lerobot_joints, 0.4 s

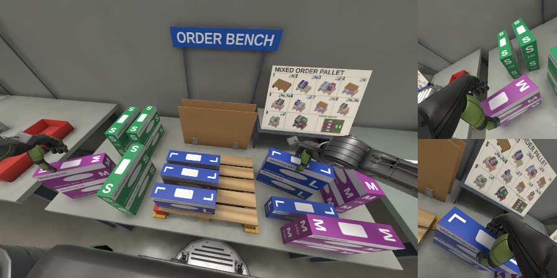R joints 75 70 -84 126 45 -78 79, 447 -292 196, 0 -1 -100, 96 -29 0, 50, tips 15 13 124, 21 78 126, 4 78 125, -12 78 122, -28 90 109. L joints 92 118 -90 115 75 -58 25, 304 570 252, 0 0 -100, -92 -40 0, 68, tips 15 -6 124, 21 -88 125, 3 -88 126, -13 -89 122, -27 -89 109. Torso joints 405. Base. Camera 99 12 654, 68 9 -73, 14 -99 0
{"right_j1.pos": 75.3, "right_j2.pos": 69.5, "right_j3.pos": -84.3, "right_j4.pos": 126.3, "right_j5.pos": 44.6, "right_j6.pos": -77.7, "right_j7.pos": 78.9, "right_grip.pos": 52, "right_thumb_x.pos": 15.3, "right_thumb_y.pos": 12.8, "right_thumb_z.pos": 124.4, "right_index_x.pos": 21.0, "right_index_y.pos": 77.6, "right_index_z.pos": 125.7, "right_middle_x.pos": 4.0, "right_middle_y.pos": 77.9, "right_middle_z.pos": 125.2, "right_ring_x.pos": -12.4, "right_ring_y.pos": 77.7, "right_ring_z.pos": 121.9, "right_little_x.pos": -27.7, "right_little_y.pos": 90.1, "right_little_z.pos": 108.9, "left_j1.pos": 92.4, "left_j2.pos": 117.7, "left_j3.pos": -90.4, "left_j4.pos": 115.3, "left_j5.pos": 74.9, "left_j6.pos": -57.8, "left_j7.pos": 25.2, "left_grip.pos": 70, "left_thumb_x.pos": 15.2, "left_thumb_y.pos": -5.6, "left_thumb_z.pos": 124.5, "left_index_x.pos": 21.0, "left_index_y.pos": -88.0, "left_index_z.pos": 125.5, "left_middle_x.pos": 3.4, "left_middle_y.pos": -88.2, "left_middle_z.pos": 125.6, "left_ring_x.pos": -12.7, "left_ring_y.pos": -88.9, "left_ring_z.pos": 121.7, "left_little_x.pos": -26.8, "left_little_y.pos": -88.7, "left_little_z.pos": 109.3, "t1.pos": 404.9, "forward.pos": 0.0, "left.pos": 0.0, "turn_left.pos": 0.0}

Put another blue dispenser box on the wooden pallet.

{"right_j1.pos": 80.7, "right_j2.pos": 68.0, "right_j3.pos": -79.7, "right_j4.pos": 126.3, "right_j5.pos": 52.1, "right_j6.pos": -83.9, "right_j7.pos": 75.8, "right_grip.pos": 33, "right_thumb_x.pos": 17.3, "right_thumb_y.pos": 50.4, "right_thumb_z.pos": 115.3, "right_index_x.pos": 20.9, "right_index_y.pos": 57.5, "right_index_z.pos": 121.6, "right_middle_x.pos": 3.8, "right_middle_y.pos": 64.3, "right_middle_z.pos": 122.5, "right_ring_x.pos": -12.5, "right_ring_y.pos": 72.7, "right_ring_z.pos": 120.9, "right_little_x.pos": -27.5, "right_little_y.pos": 86.4, "right_little_z.pos": 109.9, "left_j1.pos": 92.4, "left_j2.pos": 117.7, "left_j3.pos": -90.4, "left_j4.pos": 115.3, "left_j5.pos": 74.9, "left_j6.pos": -57.8, "left_j7.pos": 25.1, "left_grip.pos": 71, "left_thumb_x.pos": 15.0, "left_thumb_y.pos": -5.1, "left_thumb_z.pos": 124.6, "left_index_x.pos": 21.0, "left_index_y.pos": -88.2, "left_index_z.pos": 125.5, "left_middle_x.pos": 3.5, "left_middle_y.pos": -88.3, "left_middle_z.pos": 125.6, "left_ring_x.pos": -12.7, "left_ring_y.pos": -89.1, "left_ring_z.pos": 121.7, "left_little_x.pos": -27.1, "left_little_y.pos": -90.6, "left_little_z.pos": 109.2, "t1.pos": 405.0, "forward.pos": 0.0, "left.pos": 0.0, "turn_left.pos": 0.0}
